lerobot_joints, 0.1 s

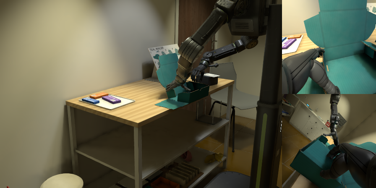R joints 23 40 -57 83 -74 47 92, 403 -100 891, 2 31 -95, 3 95 31, 44, tips 13 11 105, 18 67 105, 4 68 105, -11 68 102, -23 69 92. L joints 21 48 -73 98 -3 -22 106, 407 120 871, -2 -59 -81, -100 -7 7, 81, tips 13 32 89, 19 -112 88, 3 -111 90, -11 -111 88, -26 -105 70. Torso joints 917. Base. Camera -521 1587 1339, 62 -73 -27, -76 -64 -1
{"right_j1.pos": 23.3, "right_j2.pos": 40.0, "right_j3.pos": -56.6, "right_j4.pos": 83.1, "right_j5.pos": -73.9, "right_j6.pos": 46.8, "right_j7.pos": 92.5, "right_grip.pos": 55, "right_thumb_x.pos": 12.8, "right_thumb_y.pos": 10.7, "right_thumb_z.pos": 104.6, "right_index_x.pos": 17.6, "right_index_y.pos": 67.3, "right_index_z.pos": 105.3, "right_middle_x.pos": 3.5, "right_middle_y.pos": 68.1, "right_middle_z.pos": 105.5, "right_ring_x.pos": -11.0, "right_ring_y.pos": 68.2, "right_ring_z.pos": 102.1, "right_little_x.pos": -23.0, "right_little_y.pos": 69.3, "right_little_z.pos": 91.7, "left_j1.pos": 20.9, "left_j2.pos": 48.5, "left_j3.pos": -72.9, "left_j4.pos": 98.2, "left_j5.pos": -2.9, "left_j6.pos": -22.3, "left_j7.pos": 106.4, "left_grip.pos": 100, "left_thumb_x.pos": 12.7, "left_thumb_y.pos": 31.5, "left_thumb_z.pos": 89.3, "left_index_x.pos": 18.9, "left_index_y.pos": -112.2, "left_index_z.pos": 88.0, "left_middle_x.pos": 3.2, "left_middle_y.pos": -110.8, "left_middle_z.pos": 90.4, "left_ring_x.pos": -10.7, "left_ring_y.pos": -111.3, "left_ring_z.pos": 87.7, "left_little_x.pos": -25.7, "left_little_y.pos": -104.7, "left_little_z.pos": 70.4, "t1.pos": 917.2, "forward.pos": 0.0, "left.pos": 0.0, "turn_left.pos": 0.0}

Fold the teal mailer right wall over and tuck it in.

{"right_j1.pos": 23.4, "right_j2.pos": 40.0, "right_j3.pos": -56.8, "right_j4.pos": 83.1, "right_j5.pos": -74.1, "right_j6.pos": 46.8, "right_j7.pos": 92.8, "right_grip.pos": 55, "right_thumb_x.pos": 12.3, "right_thumb_y.pos": 10.5, "right_thumb_z.pos": 104.3, "right_index_x.pos": 18.1, "right_index_y.pos": 67.7, "right_index_z.pos": 105.7, "right_middle_x.pos": 4.1, "right_middle_y.pos": 68.0, "right_middle_z.pos": 105.6, "right_ring_x.pos": -10.6, "right_ring_y.pos": 68.3, "right_ring_z.pos": 102.1, "right_little_x.pos": -23.0, "right_little_y.pos": 69.3, "right_little_z.pos": 91.7, "left_j1.pos": 18.3, "left_j2.pos": 49.4, "left_j3.pos": -72.1, "left_j4.pos": 99.6, "left_j5.pos": -4.0, "left_j6.pos": -22.1, "left_j7.pos": 106.7, "left_grip.pos": 100, "left_thumb_x.pos": 13.1, "left_thumb_y.pos": 30.7, "left_thumb_z.pos": 89.9, "left_index_x.pos": 17.5, "left_index_y.pos": -108.9, "left_index_z.pos": 90.1, "left_middle_x.pos": 2.7, "left_middle_y.pos": -111.4, "left_middle_z.pos": 90.3, "left_ring_x.pos": -10.7, "left_ring_y.pos": -111.5, "left_ring_z.pos": 87.6, "left_little_x.pos": -25.9, "left_little_y.pos": -105.4, "left_little_z.pos": 69.3, "t1.pos": 916.5, "forward.pos": 0.1, "left.pos": -0.1, "turn_left.pos": 0.0}
